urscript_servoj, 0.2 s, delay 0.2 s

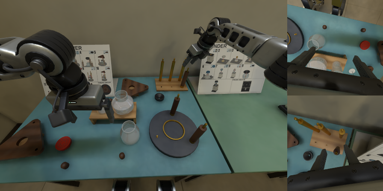R joints 88 27 -83 41 -90 71 -16, 677 -256 186, 33 18 -93, 47 -88 0, 50. L joints 93 52 -83 135 -83 95 -96, 301 160 204, 0 0 -100, 0 100 0, 110. Torso joints 341. Base. Head 0 46. Camera 121 0 495, 69 0 -72, 0 -100 0
servoj([1.5388, 0.4751, -1.4549, 0.7139, -1.5642, 1.2452, -0.2743]) # right
rq_move(139) # right
servoj([1.6151, 0.9012, -1.4573, 2.3552, -1.4466, 1.6555, -1.6796]) # left
rq_move(0) # left
set_torso([0.341])
set_base([0.000, 0.000, 0.0000])
set_head([0.0002, 0.8030])

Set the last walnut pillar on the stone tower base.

servoj([1.4834, 0.4887, -1.4613, 0.7378, -1.5741, 1.1889, -0.2675]) # right
set_base([0.000, 0.000, 0.0004])
set_head([0.0000, 0.8041])
